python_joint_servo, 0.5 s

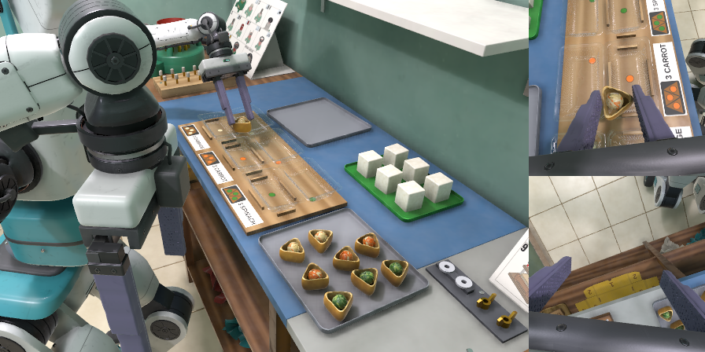R joints -6 119 31 106 -54 103 -150, 342 -376 262, 0 0 -100, 0 100 0, 128. L joints 110 114 -99 124 -64 77 -47, 328 369 103, 33 -51 -79, -84 -54 0, 45. Torso joints 259. Base. Camera 485 -688 616, -8 83 -55, 100 8 -1
right.servo_j([-0.096, 2.085, 0.548, 1.848, -0.943, 1.794, -2.620])
right.gripper.move(0.128)
left.servo_j([1.928, 1.988, -1.728, 2.156, -1.119, 1.335, -0.827])
left.gripper.move(0.045)
torso.move(0.259)
base.move(0.000, 0.000, 0.000)

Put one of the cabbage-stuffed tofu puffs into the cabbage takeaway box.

left.servo_j([1.920, 2.179, -1.667, 1.945, -1.066, 1.609, -1.201])
left.gripper.move(0.044)
